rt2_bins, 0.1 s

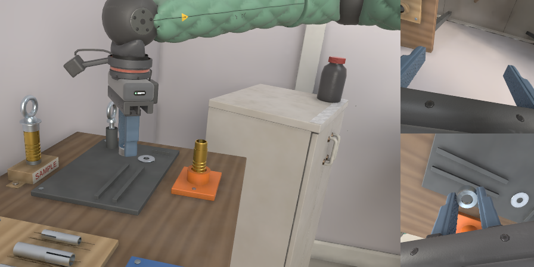R 738 -409 77, 1 0 -100, 58 -81 1, 27. L 866 189 239, 0 0 -100, 0 100 0, 110. Base. Camera 544 117 302, 12 -94 -33, -98 -16 9

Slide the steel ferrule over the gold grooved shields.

0 110 119 135 128 127 146 211 128 128 128 128 128 128 0 128 128 128
